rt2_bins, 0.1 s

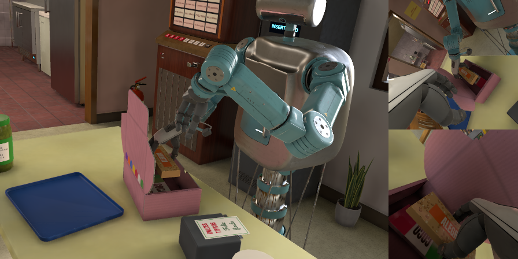R 484 16 137, 0 -21 -98, 100 1 0, 57, tips 15 10 124, 21 82 126, 5 82 125. L 515 266 332, 22 -3 -97, 10 99 0, 39, tips 15 -20 124, 21 -75 126, 4 -74 125. Base. Camera 879 1112 667, -39 -86 -34, -92 38 10

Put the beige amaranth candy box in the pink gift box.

0 128 129 128 128 128 127 144 128 128 128 128 128 128 128 128 128 133 122 126 127 126 113 151 128 128 128 128 128 128 128 128 128 128 128 128
